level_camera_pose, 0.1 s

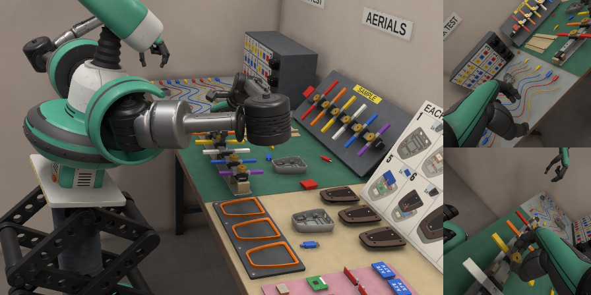R 15 597 1356, -1 100 0, -51 0 86, 15, tips 14 33 123, 23 61 124, 5 66 125, -11 43 56, -22 42 51. L -237 497 1784, 0 100 1, -100 0 -5, 50, tips 15 -14 125, 24 -79 125, 7 -80 125, -10 -40 66, -21 -39 59. Base. Camera 670, 1 42 91, 100 -4 0
R504649589499600500449500586015t500500500i500500500m500500500r500500500l500500500 L441624696500600501400500495050t500500500i500500500m500500500r500500500l500500500 B500500500

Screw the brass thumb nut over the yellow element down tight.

R504649589499600500450500586000t504517494i499495498m500490496l501499501 L443624696500600501400500495044t500495500i500505500m500505500
